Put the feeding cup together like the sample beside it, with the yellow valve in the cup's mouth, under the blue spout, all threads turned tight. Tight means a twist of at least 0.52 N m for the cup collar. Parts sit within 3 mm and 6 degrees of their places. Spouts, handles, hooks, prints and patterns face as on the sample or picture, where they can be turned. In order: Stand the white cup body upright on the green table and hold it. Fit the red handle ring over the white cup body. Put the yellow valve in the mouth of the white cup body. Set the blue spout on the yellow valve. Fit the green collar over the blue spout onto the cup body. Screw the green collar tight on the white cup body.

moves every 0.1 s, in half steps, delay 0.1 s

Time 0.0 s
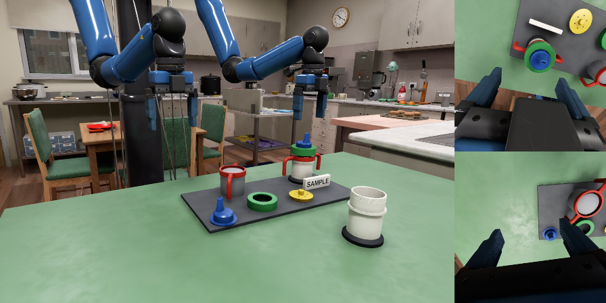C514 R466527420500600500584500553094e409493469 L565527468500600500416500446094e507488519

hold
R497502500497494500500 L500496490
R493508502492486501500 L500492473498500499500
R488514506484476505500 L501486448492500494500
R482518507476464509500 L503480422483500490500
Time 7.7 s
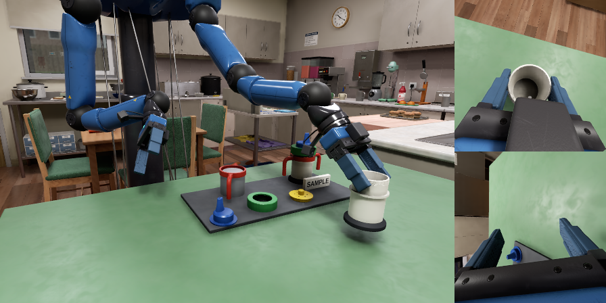C514 R447550422503560420446568550094e372531494 L575547381540570441417500444065e512496484

hold
hold
hold
hold
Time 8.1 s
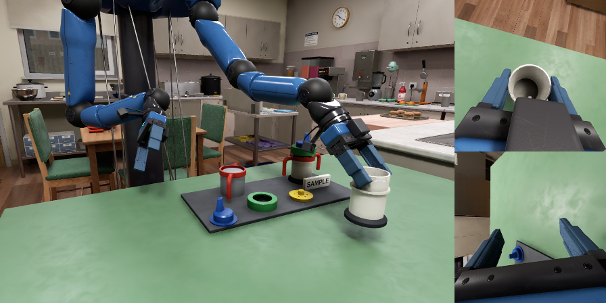C514 R447549422503560420446568550094e371527494 L575546381540570441417500444065e512493484

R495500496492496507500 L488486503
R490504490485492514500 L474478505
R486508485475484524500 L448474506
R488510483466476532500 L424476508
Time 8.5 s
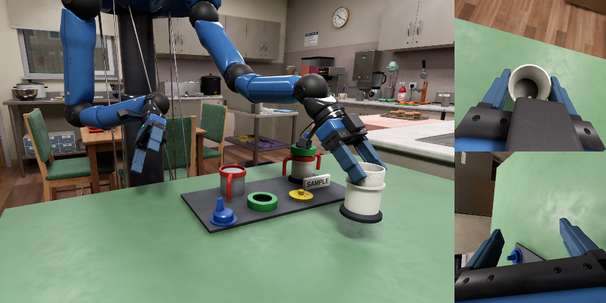C514 R446549420502554416439568542094e370527494 L571543381540570441417501444065e510496486

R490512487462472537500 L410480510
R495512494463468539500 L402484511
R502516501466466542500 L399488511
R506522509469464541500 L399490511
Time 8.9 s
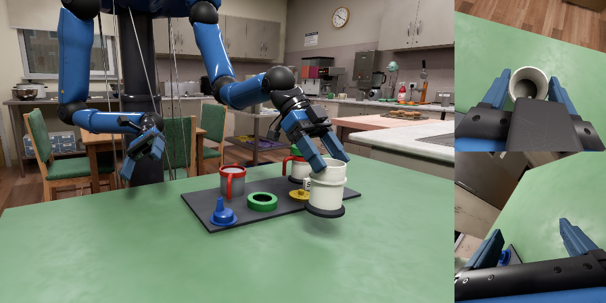C514 R445552417510530405416553508094e363526496 L551539384540570441417501444061e499506492

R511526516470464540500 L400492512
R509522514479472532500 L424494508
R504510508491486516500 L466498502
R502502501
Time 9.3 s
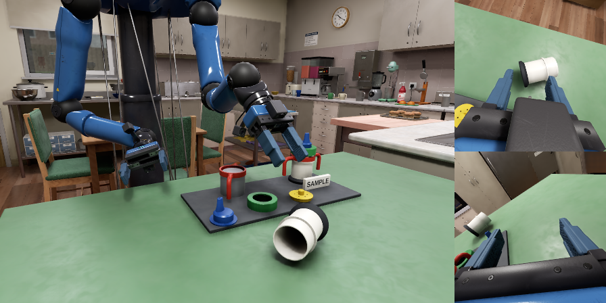C514 R446557420526517405406528479094e358524497 L532537386540570441417501444057e490512496

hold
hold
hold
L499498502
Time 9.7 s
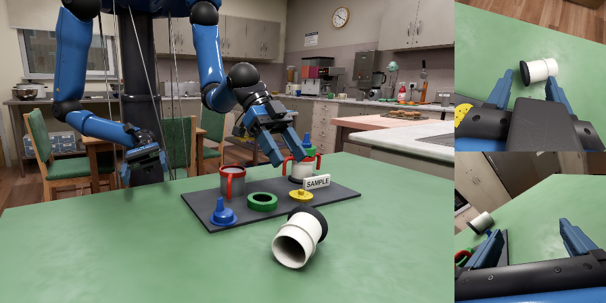C514 R447557420527517405406528479094e358524498 L533538385540570441417500444057e489512496

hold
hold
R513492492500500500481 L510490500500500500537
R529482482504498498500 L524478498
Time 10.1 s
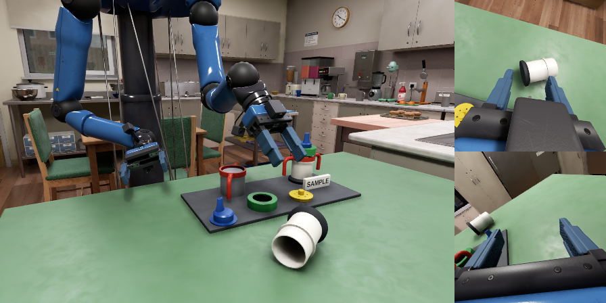C514 R447557420526517405406528479094e358524498 L533537386540570441417501444057e489512496

R548470469513496492500 L541460499
R564462458521494488500 L556446499
R575458454529492484500 L566438499
R579458452537492481500 L570434497
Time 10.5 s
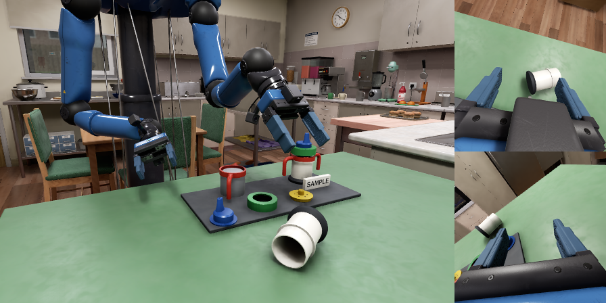C514 R458550412531526409409536480075e365526497 L543528385540570441417500444094e494509494

R582456451540492480500 L572432497
R581454453542492481500 L571432496
R579454455544494481500 L570432497
R581456456543496483500 L568432499
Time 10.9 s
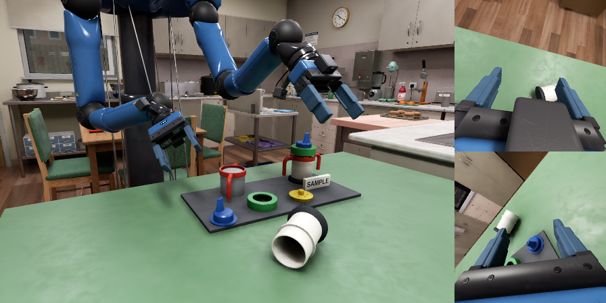C514 R476540401541547422417554489075e383529491 L559513385540570441417500444094e503502488

R581456456544496485500 L566436499
R581456456545498487500 L561442499
R578454456545500487500 L546456499
R578452456544500488500 L528472499
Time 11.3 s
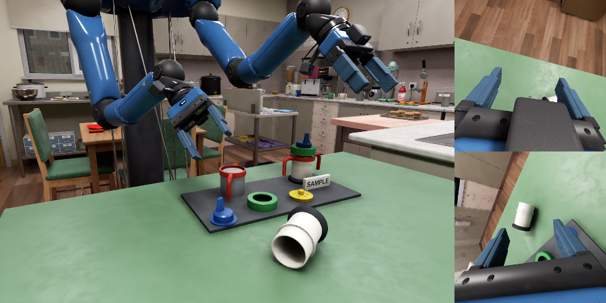C514 R494530391549565442424564508075e405525474 L573500384540570441417500444094e512492483

R578452456544502491500 L513486500
R578452456546504492500
R575452457546504495500
R575450457544504495500
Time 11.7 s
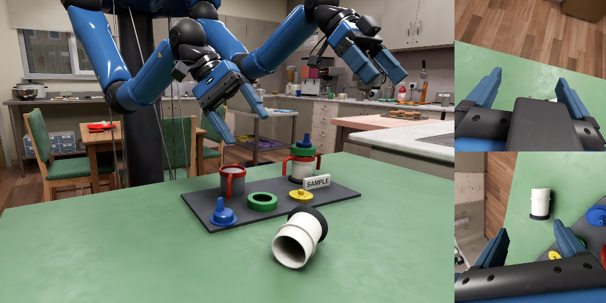C514 R512520381553578466429562532075e425511453 L575497384540570441417500444094e515488482

R573450457537504498500
R567454461528504499500
R551464469518502499500
R533476480
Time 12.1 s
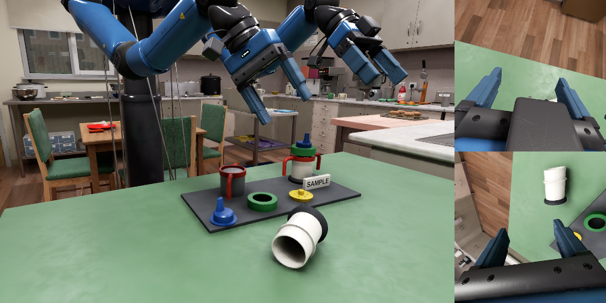C514 R527510372553583486430553549075e440486435 L575497384540570441417500444094e515489482

R514490491
hold
R500500500
hold
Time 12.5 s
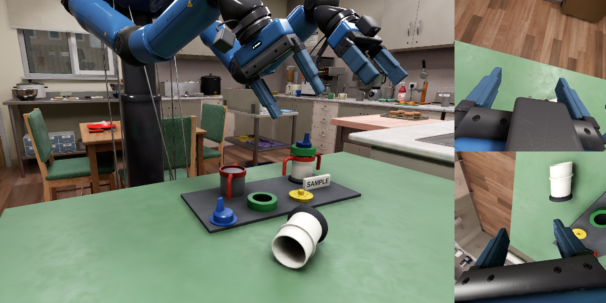C514 R530508370553584487430552550075e444478432 L575497384540570441417500444094e515489482

R500500500 L500500500
R500506500 L500504500
R500514500e500514500 L500514500e500514500
R499524502e500528500 L499524502e500528500
